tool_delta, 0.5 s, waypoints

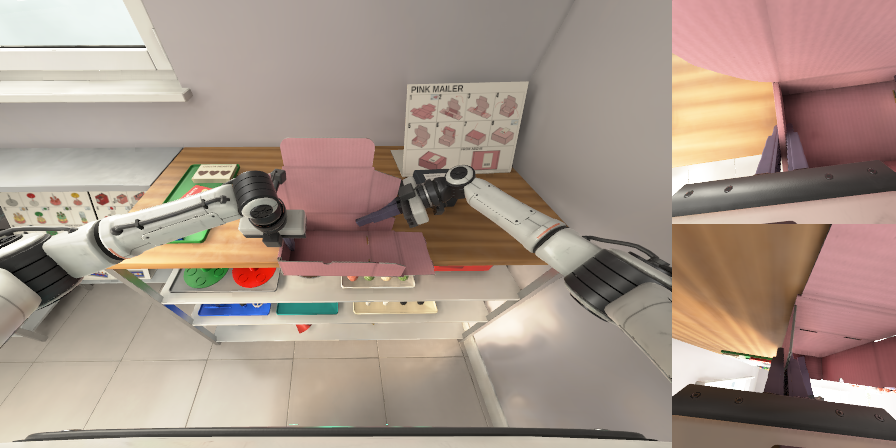R 70 456 427, -86 52 2, 0 2 -100, 3. L -128 482 358, 0 95 31, 100 0 0, 10. Base. Head 0 48. Camera 1357, 0 74 67, 100 0 0

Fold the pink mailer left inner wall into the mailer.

R499501501499500499498 L495500513500499499497 B500500500 E500500
